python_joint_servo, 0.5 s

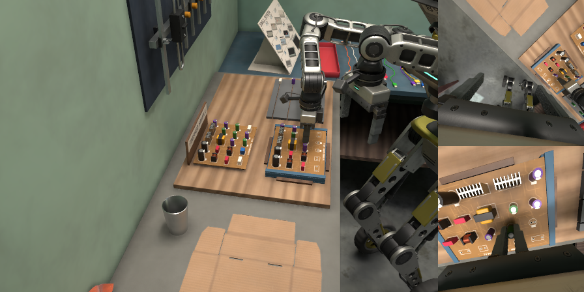R joints 101 34 -109 102 -83 76 -82, 437 -123 63, 0 0 -100, -52 -85 0, 13. L joints 135 27 -119 70 -52 99 -144, 490 191 326, 0 0 -100, 0 -100 0, 110. Torso joints 342. Base. Camera 1054 882 905, -23 -76 -60, -95 32 -3
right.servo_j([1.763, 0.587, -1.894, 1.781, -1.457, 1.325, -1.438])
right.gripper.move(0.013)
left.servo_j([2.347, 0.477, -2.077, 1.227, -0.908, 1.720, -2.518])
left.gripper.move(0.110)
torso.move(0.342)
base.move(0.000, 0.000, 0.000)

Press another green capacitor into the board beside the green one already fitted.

right.servo_j([1.736, 0.586, -1.907, 1.772, -1.481, 1.303, -1.440])
right.gripper.move(0.000)
left.servo_j([2.343, 0.472, -2.077, 1.218, -0.908, 1.722, -2.521])
